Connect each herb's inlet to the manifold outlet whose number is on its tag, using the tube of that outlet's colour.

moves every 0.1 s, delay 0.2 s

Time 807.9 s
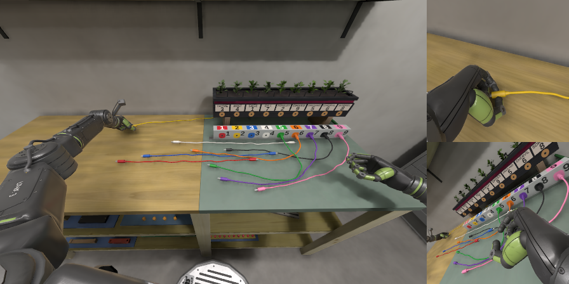C542 R613597326403521516516500599008t517530606i518564607m506544574r490540566l478539560e626588226 L386624413541585533569495428002t518466606i518442607m506455563r490457556l478458551e397570305

B506462577
B506463575
B505465571
B505468565
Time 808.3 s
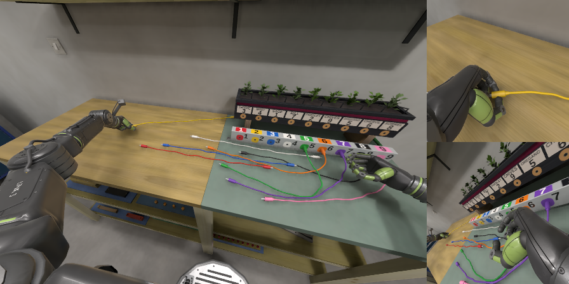C542 R613597326403521516516500599008t517530606i518564607m506544574r490540566l478539560e626588226 L385624413541585533569495428002t518466606i518442607m506455563r490457556l478458551e396570305

B504471560
B504475552
B503478544
B502483535
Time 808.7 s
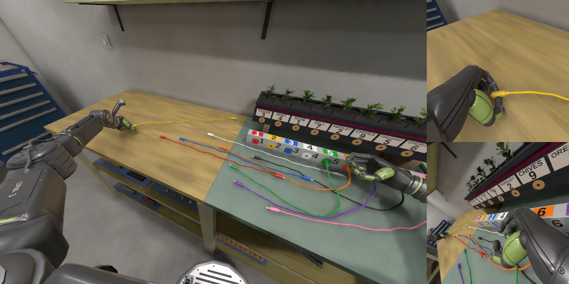C542 R613597326403521516516500599008t517530606i518564607m506544574r490540566l478539560e625588226 L385624413540585533569495428002t518466606i518442607m506455563r490457556l478458551e396570305

B501488525
B501493514
hold
hold
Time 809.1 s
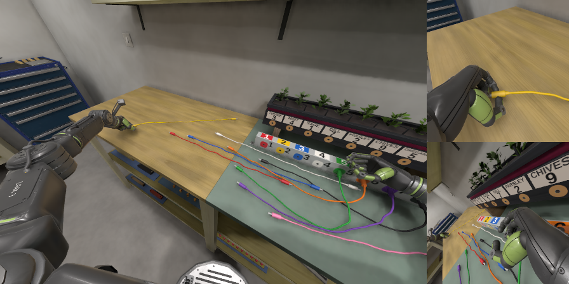C542 R613597326403521516516500599008t517530606i518564607m506544574r490540566l478539560e625588225 L385624413540585533569495428002t518466606i518442607m506455563r490457556l478458551e396570305

hold
hold
hold
L501505499
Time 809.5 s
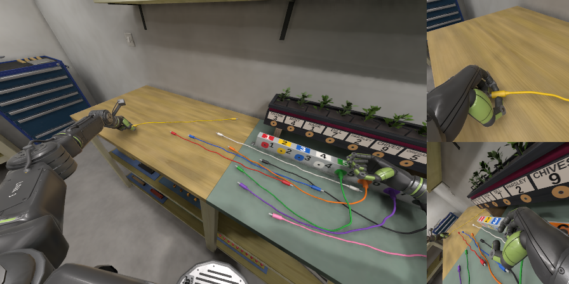C542 R613597326403521516516500599008t517530606i518564607m506544574r490540566l478539560e626588225 L386624413541585532569495428002t518466606i518442607m506455563r490457556l478458551e396570304

L500512499t501490495i502510495
L500509499
Lt501488494i502511494m500499500
hold
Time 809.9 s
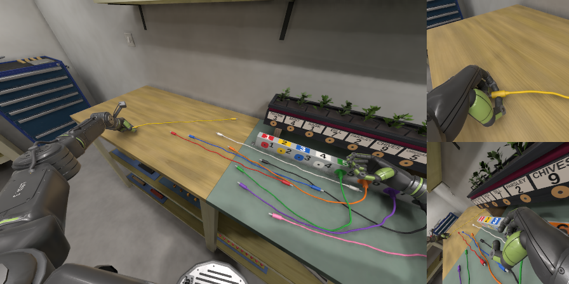C542 R613597326403521516516500599008t517530606i518564607m506544574r490540566l478539560e626588225 L385627413540585533569495428002t518466606i519443607m506455563r490457556l478458551e398571305

L500499498
Lt501491496i502508496
Lt500497499i500503499
Lt500501500i500499500
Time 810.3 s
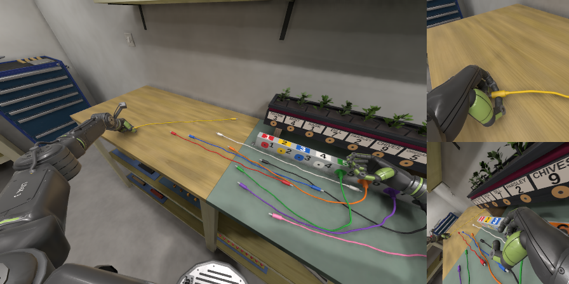C542 R613597326403521516516500599008t517530606i518564607m506544574r490540566l478539560e626588225 L385628412541585533569495428003t518466606i519443607m506455563r490457556l478458551e397571305

Lt500503500i499497500
Lt500505501i500497499
hold
Lt500501500i500497500m500501501r500501501l500500501
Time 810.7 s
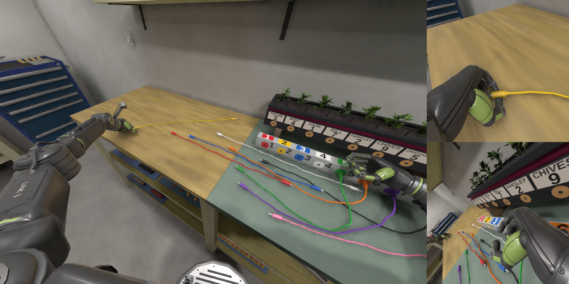C542 R613597326403521516516500599008t517530606i518564607m506544574r490540566l478539560e626588225 L385628412540585533569495428007t518469607i518440607m506455563r490457556l478458551e397571305

Lt500499499m500501505r500502504l500501504
Lm500501506r500501503l501503504
Lm500500506r500501506l500501504
Lm500500506l500500502
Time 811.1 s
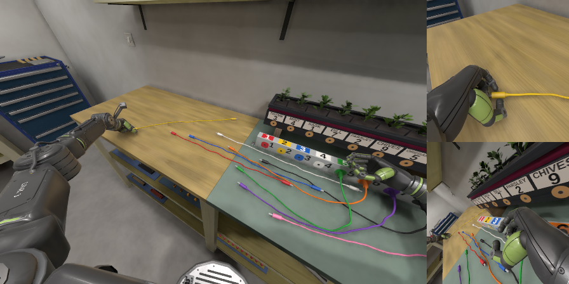C542 R613597326403521516516500599008t517530606i518564607m506544574r490540566l478539560e626588225 L385628412540585533569495428009t518470607i518437607m506456567r490459559l478460554e397571305

Lm500501505r500500502l500500502
L500497499r500500502
L500491499m500500502r500500502l501500502
L500483499
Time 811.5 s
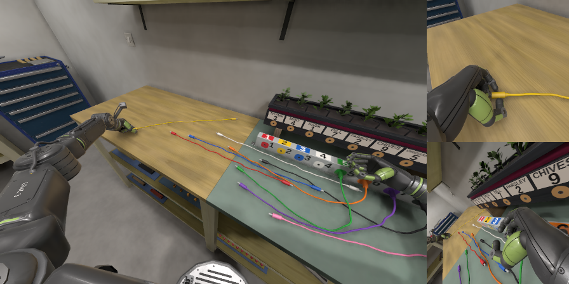C542 R613597326403521516516500599008t517530606i518564607m506544574r490540566l478539560e626588225 L386627413541585533569495428009t518470607i518437607m506457573r490459563l478461556e397571305

L500476499r500500502l501500502
L500473499
L500482498r500501501
L500493498r500501501l500500501
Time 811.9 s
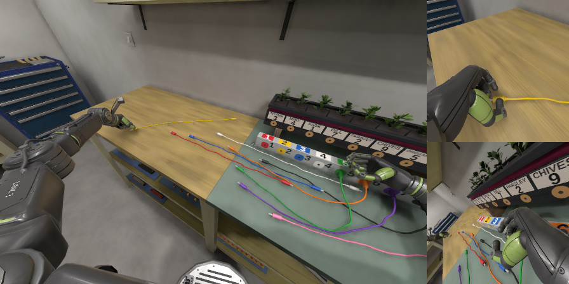C542 R613597326403521516516500599008t517530606i518564607m506544574r490540566l478539560e626588225 L385619413540585533569495428009t518470607i518437607m506456574r490459565l479461559e395567304

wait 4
L500499499
hold
hold
R490502500 L500487499
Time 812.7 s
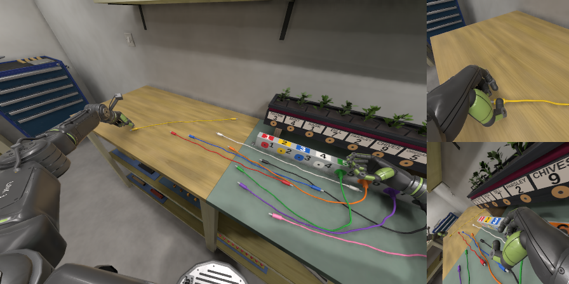C542 R613597326403521516516500599008t517530606i518564607m506544574r490540566l478539560e626588225 L386617413541585533569495428009t518470607i518437607m506456574r490460566l479461559e394567304

R480506502499501498500 L503474498
R476508502496505494500 L515469495500502499500
R477507502493508489500 L530473491500505497500
R477506502491509487500 L538479489501510493500
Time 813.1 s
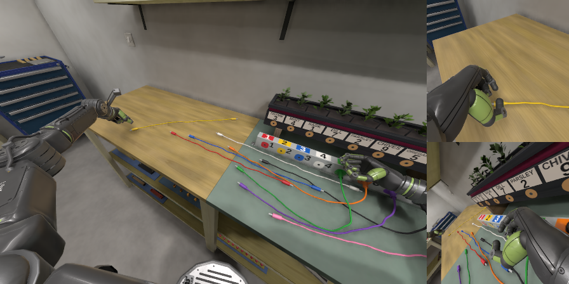C542 R606599327405525518519502598008t517530606i518564607m506544574r490540566l478539560e626588222 L388609412541585532568494427009t518470607i518437607m506456574r490460566l479461560e392563302

R476507502491509487500 L540485489501514491500e493496493
R476507502491509488500 L541489490501516490500
R476505502492509488500 L541490490501516490500
R477503501493508488500 L540491489500516490500
